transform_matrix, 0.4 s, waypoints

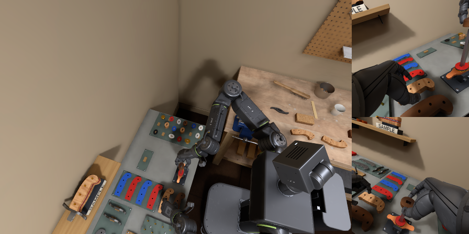R 460 -38 179, 6 42 -91, 100 -9 2, 13, tips 12 21 104, 12 57 105, 6 37 53, -8 34 48, -18 34 43. L 474 123 83, 0 -40 -92, -99 12 -5, 24, tips 13 -14 104, 13 -64 106, 6 -36 62, -8 -34 55, -18 -33 50. Base. Camera 409 237 1122, 14 -50 -86, -97 -25 -1
right matrix: 0.070 0.996 0.059 0.460 0.904 -0.089 0.418 -0.038 0.422 0.024 -0.906 0.179; gripper: 0.013; thumb: 0.012 0.021 0.104; index: 0.012 0.057 0.105; middle: 0.006 0.037 0.053; ring: -0.008 0.034 0.048; little: -0.018 0.034 0.043
left matrix: -0.133 -0.991 -0.002 0.474 -0.908 0.123 -0.401 0.123 0.397 -0.052 -0.916 0.083; gripper: 0.024; thumb: 0.013 -0.014 0.104; index: 0.013 -0.064 0.106; middle: 0.006 -0.036 0.062; ring: -0.008 -0.034 0.055; little: -0.018 -0.033 0.050
base: 0.000 0.000 0.000

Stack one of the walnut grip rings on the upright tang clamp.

right matrix: 0.070 0.996 0.060 0.460 0.904 -0.089 0.419 -0.039 0.422 0.024 -0.906 0.123; gripper: 0.000; thumb: 0.014 0.036 0.100; index: 0.015 0.043 0.101; ring: -0.008 0.035 0.048
left matrix: -0.133 -0.991 -0.002 0.474 -0.908 0.123 -0.399 0.123 0.396 -0.052 -0.917 0.083; index: 0.013 -0.065 0.106
